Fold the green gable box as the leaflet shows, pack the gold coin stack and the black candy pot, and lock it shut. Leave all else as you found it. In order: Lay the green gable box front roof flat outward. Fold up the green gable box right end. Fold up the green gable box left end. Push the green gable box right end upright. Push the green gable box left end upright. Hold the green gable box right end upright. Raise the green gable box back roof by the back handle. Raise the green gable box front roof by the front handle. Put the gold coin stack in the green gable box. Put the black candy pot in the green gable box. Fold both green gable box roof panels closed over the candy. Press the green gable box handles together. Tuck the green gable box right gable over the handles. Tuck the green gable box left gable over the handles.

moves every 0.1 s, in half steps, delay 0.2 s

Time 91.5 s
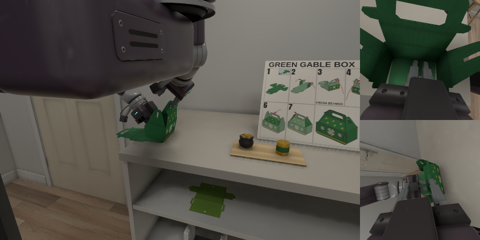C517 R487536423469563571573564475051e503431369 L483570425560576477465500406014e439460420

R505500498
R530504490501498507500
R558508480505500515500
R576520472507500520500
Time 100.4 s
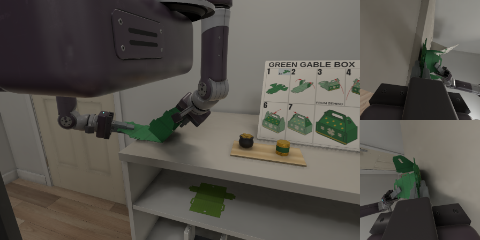C517 R499557422465565568573565476006e518453374 L453568438595527515528404492006e398486424

R479486504489500470500 L510478496507500525500
R478488506489498470500 L510480496507500525500
R479490504489500470500 L510482496507502525500
R479490504489500470500 L513482494507502526500
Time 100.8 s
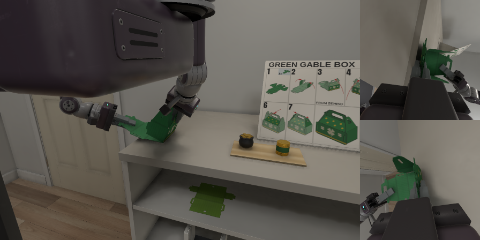C517 R495554423481576562585544473006e506443373 L455564437588543518546412486006e402472427

R476492506490500470500 L516482493508500527500
R476494506490500470500 L515482495509500525500
R474496505490500470500 L515484495507500525500
R474498507490500472500 L516486493507500525500
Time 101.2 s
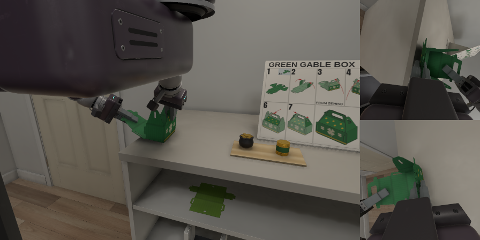C517 R490553425499583556593521470006e493439372 L457560437579558520562423481006e410459427

R476498506490498472500 L515486495507500525500
R487500501494498483500 L510490496
L505496498500500506500
R498502499
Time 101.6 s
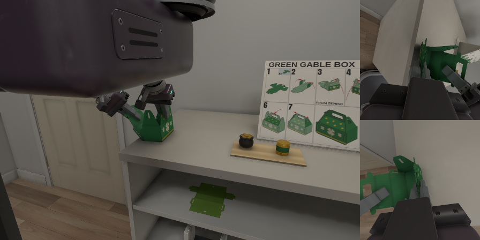C517 R486552426517584551595499469006e482437376 L460557436568570524574436477006e420449424

L503502499
R500500500499500502500
hold
R500502500
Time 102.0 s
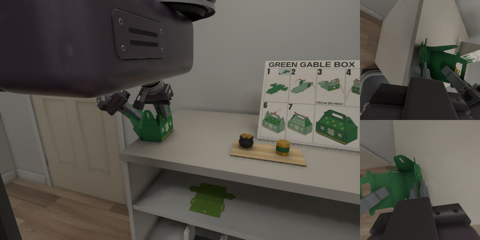C517 R485552426518584551595498469006e480437377 L460557436567570524574437477006e421447423

L505500498
L513496494499498502500
R500500500 L520492493500500504500
L525490491500500506500
L528492490500500506500
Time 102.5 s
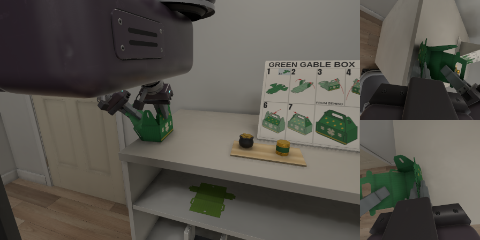C517 R485552426518584551595498469006e480437377 L461557435566571524575438477006e423447423

L525494491500500506500
L520498493500500504500
L517500494499500504500
L515500495499500504500
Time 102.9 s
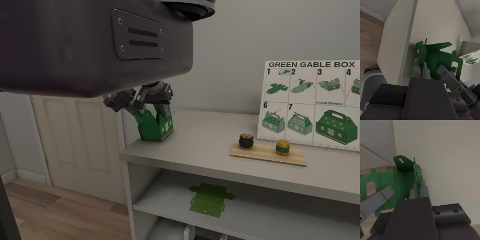C517 R485552426518584551595498469006e480437377 L465554434563573525578442476006e429443420

L515502495500498504500
L516502493500498504500
hold
L510504496
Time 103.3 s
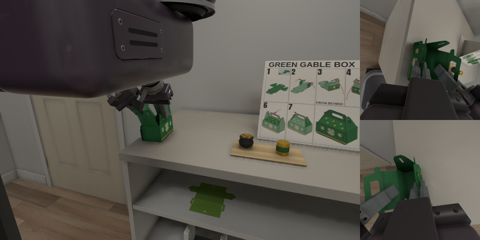C517 R485552426518584551595498469006e480437377 L468554433561575526579444475006e433441418

R498498499
hold
hold
R500496500502500512500
R503496499505500519500
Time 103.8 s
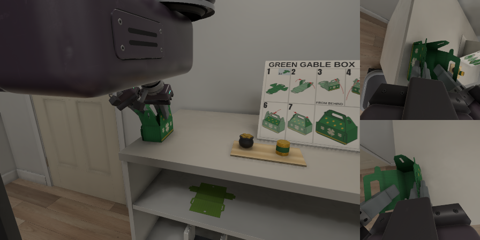C517 R486552426519584551595497469006e480437377 L469554433559576527580446475006e435441417

R507496499506500522500e537504467 Le506508502
R508496497504500521516
hold
L504504500
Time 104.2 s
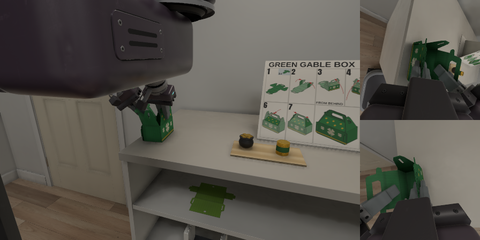C517 R486552426510584553595508470006e485438373 L469554433560576527580446475006e435441417

hold
hold
hold
R502494494
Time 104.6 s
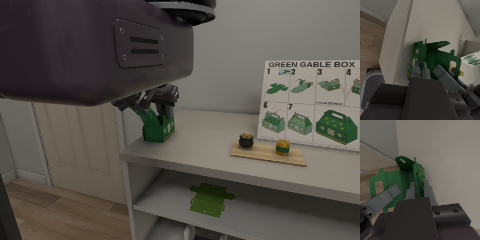C517 R487552426506584554594513470022e487438371 L470554433560576527580445476006e435441417

R500468478
R496440462
R495426453502500501500
R502428453500502500500 L501500498499502502500
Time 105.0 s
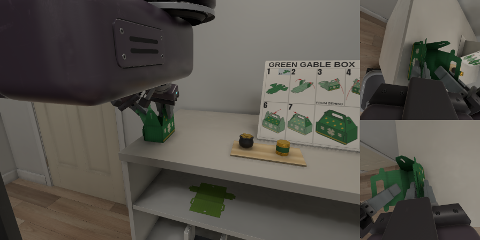C517 R487549424506584554594513470022e487435370 L470554433560576526580445476006e435441417

R530442458496504500500 L502496501501512507500
R562458464491508501500 L505492504502524512500
R590478463489510500500e549466490 L510492506506530513500e496486500
R603492459489510500500 L511494504507532514500
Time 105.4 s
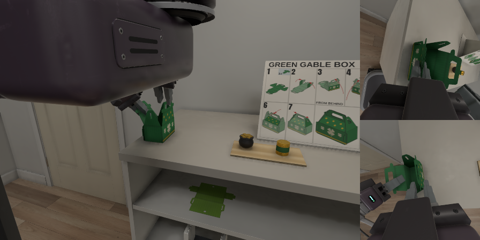C517 R489535414506584553594513469022e489421359 L470554433559577525580447472006e435440417

R606500456489510500500e559484498 L512496503507532514500e503492497
R607502455490510498500 L511498500507530514500
R607502453490510498500 L513496499510530513500
R607504453490510498500 L513498499510528513500
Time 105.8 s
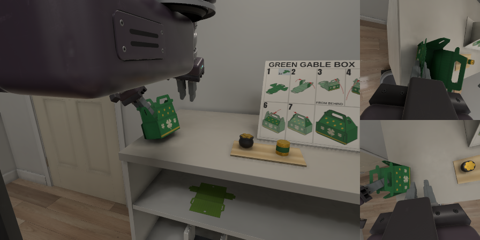C517 R508532407508588546592512462022e500416356 L472553434556582515576456452006e435437417

R609504455488510497500 L513498501509528510500
R609504455488510497500 L513498499509528510500
R607504455490512498500 L515498500511530509500
R607506455490512498539 L514496497513532510500
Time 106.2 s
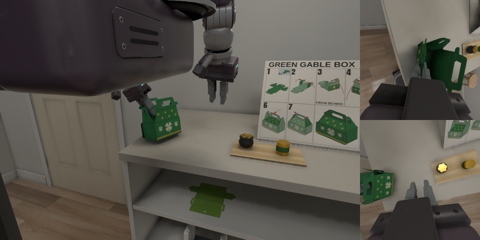C517 R530533398511591539589509455022e514415356 L475553434551586509567467434006e438436416

R607508455488510497500 L515496495514532508500
R607512455488510497500 L514498497512530507500
R601522457488510497500 L514498497512528507500
R591532461490510498500 L512498496513528505500
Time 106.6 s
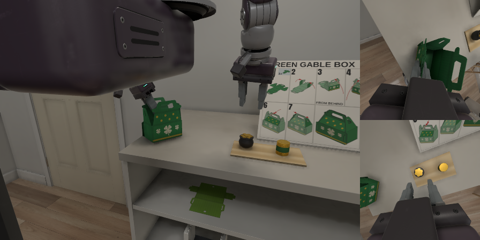C517 R553535389513594532586506449055e531414356 L478553434546588506552478417006e442435414

R557542476493508497500 L511498494513528505500
R520544489494506498500 L511500494513530505500
R501528496496504499500 L511498494512530503500
L511498494511532500500
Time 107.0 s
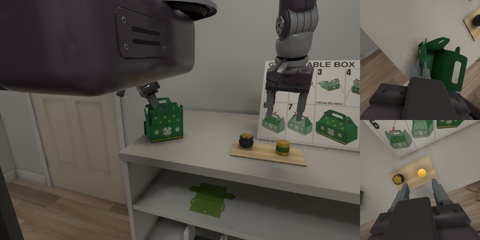C517 R570542382515596525582502443061e545420355 L482553434543590505534488407006e445434413

L514498493506532500500
L516500493502534501500
L516500493500534500500
L514498493501534498500
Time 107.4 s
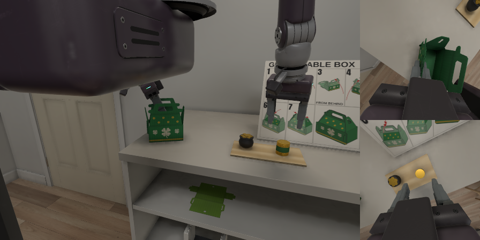C517 R571546382515596523581501442061e545424356 L485552433542591501511496401006e447435412

L515498491501534498500
L515498491500534500500
L513498490500534500500
L510498491500530500500
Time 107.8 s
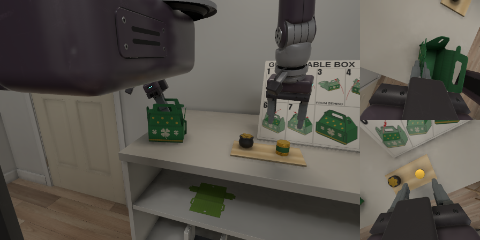C517 R571546382516596523581501442061e545424356 L489553432541591491486496401006e449436414

L507502494500518500500
L501506498
hold
hold
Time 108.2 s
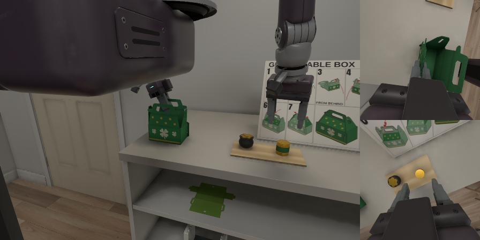C517 R571546382516596523581501442061e545424356 L491553430538591482466496406006e451439415

hold
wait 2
R496498500
hold
hold
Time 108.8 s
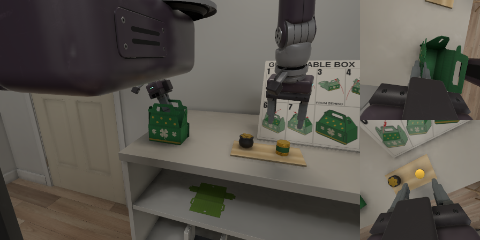C517 R571546382515596523581501442061e545424356 L492553430539590482465496406006e451439415

hold
R501526507 L496504499500500500506
R507554516 L496504499500500500517
R511566522
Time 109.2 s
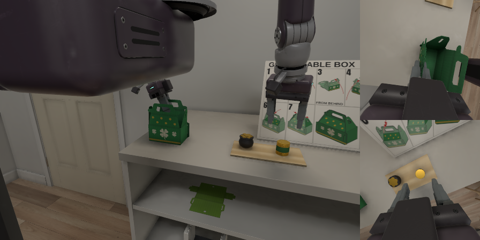C517 R571546382516596523581501442061e545424356 L492553430539590482465496406006e451439415

R513560520 L498500499
R508548512
R501534503501500498497 L494492498
R496516499 L481462503
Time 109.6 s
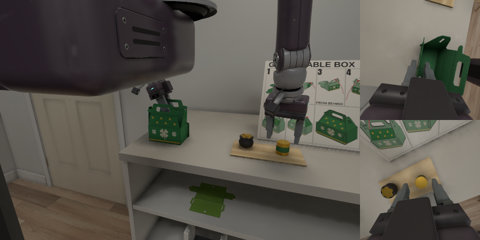C517 R574560386515596522581501442061e548437360 L492554430539590482465496406023e451440415

R496502499501500498497 L470432511
L463416517
R498498499500500500497 L457420515
R498498499 L438448510499500493500
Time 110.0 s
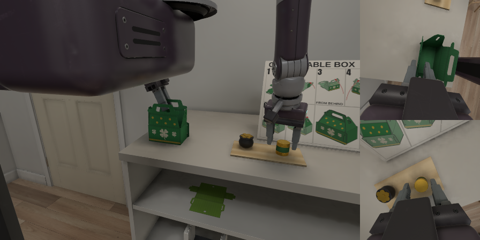C517 R574563387516596523581500442055e548442360 L488545432539590482466497406023e448433415

R498498499500500500497 L416478505495500485500
L403494504493500480500
R496496500501500498497 L402500504493500480500
R498498499 L407516501495500481500
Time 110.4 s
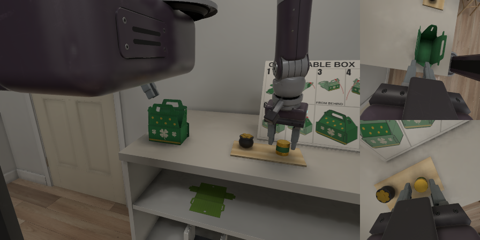C517 R574564387515596523581501442049e548442361 L473536434545587481466498406023e436423416

R501498498500500500497 L418534499495500481500
R499498497 L451560500495500481500
R498498499500500500497 L480576501496500483540
L494556498497500490540
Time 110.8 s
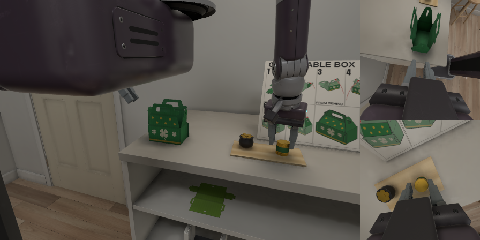C517 R574563387516596523581500442043e548442360 L455541435558579478465499406023e419428423

R500500500500500500497 L499520497499498497540
R499498497 L501500498502498501531
R499498497500500500497 L499498497502500501500
R499498497 L499498497
